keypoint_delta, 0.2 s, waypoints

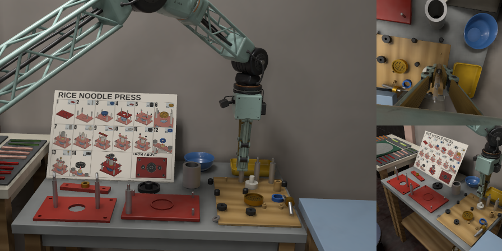R 196 570 1450, 0 100 0, 1 0 100, 16. Camera 1406, 1 30 96, 100 -3 0

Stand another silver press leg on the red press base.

R496471499500500507500500492
